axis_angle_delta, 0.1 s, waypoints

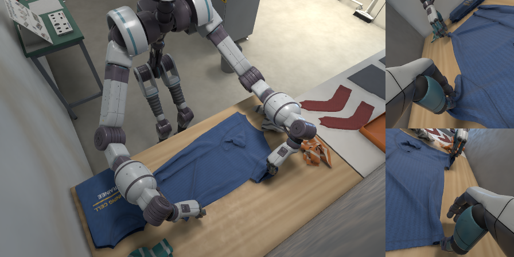R 799 -353 861, 1 0 -100, 39 92 0, 50, tips 21 22 153, 30 93 154, 6 93 155. L 856 114 882, 11 2 -99, -9 100 1, 0, tips 21 -47 154, 29 -65 155, 5 -61 155. Base. Camera 1043 -495 1971, -46 32 -83, 57 82 0

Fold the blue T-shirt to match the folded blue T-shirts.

right position: 0.0 0.0 -1.3; rotation: 0.07 0.07 1.00 5.2; gripper: 5.0; thumb: 0.0 0.1 0.0; index: 0.0 0.0 0.0; middle: 0.0 0.0 0.0
left position: 0.0 0.0 0.0; rotation: -0.93 0.32 0.15 0.4; thumb: 0.4 -3.2 -1.3; index: -0.1 2.3 -1.0; middle: 0.2 1.0 -0.5
base: -0.1 0.0 0.0
